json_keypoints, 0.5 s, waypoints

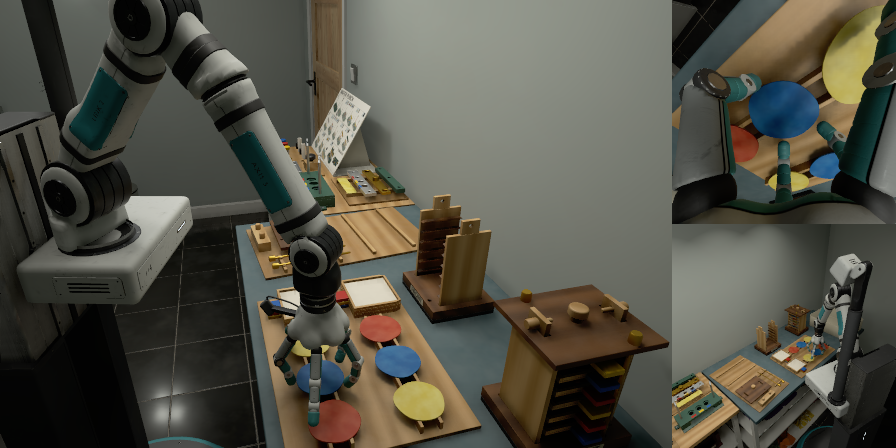R 486 -138 38, 0 0 -100, 96 29 0, 88, tips 0 -52 147, 113 -37 129, 31 42 147, -31 42 147, -113 -37 129. Base. Camera 543 -783 647, -4 90 -44, 100 4 -1
{"arm": {"points": [485.8, -138.5, 157.6, 434.3, -153.5, 37.3, 538.1, -122.5, 37.8], "thumb": [0.0, -52.3, 146.7], "index": [112.8, -36.5, 128.8], "middle": [30.7, 42.4, 146.7], "ring": [-30.7, 41.8, 146.7], "little": [-112.9, -36.7, 129.1]}, "base": [0.0, 0.0, 0.000]}

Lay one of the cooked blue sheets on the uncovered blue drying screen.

{"arm": {"points": [486.0, -138.4, 157.5, 446.1, -150.0, 37.4, 526.5, -126.0, 37.7], "thumb": [0.0, -41.5, 146.8], "index": [112.9, -36.4, 128.7], "middle": [24.5, 34.2, 146.8], "ring": [-24.6, 33.8, 146.8], "little": [-113.5, -36.5, 128.8]}, "base": [0.0, 0.2, 0.000]}
